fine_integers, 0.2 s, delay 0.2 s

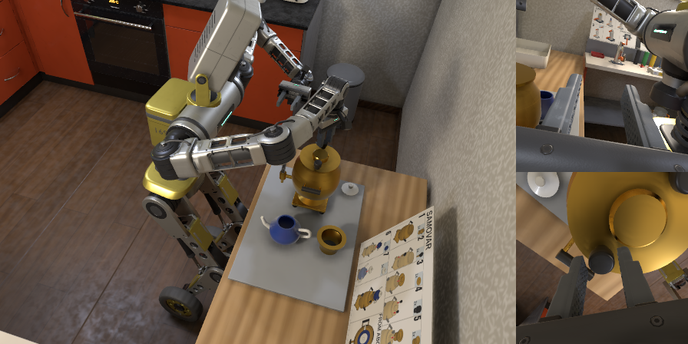R 399 139 252, 0 0 -100, -49 -87 0, 31. L 230 231 277, 1 -99 12, -100 -1 0, 40. Base. Camera 550 -925 1202, -23 65 -73, 93 38 5
39895,13851,25248,-30360,7941,90,3083,22961,23126,27699,11254,-11130,12673,3975,0,0,0

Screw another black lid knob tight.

39895,13882,25275,-30792,6116,105,2146,22944,23142,27672,11253,-11129,12675,3975,-13,-1,3
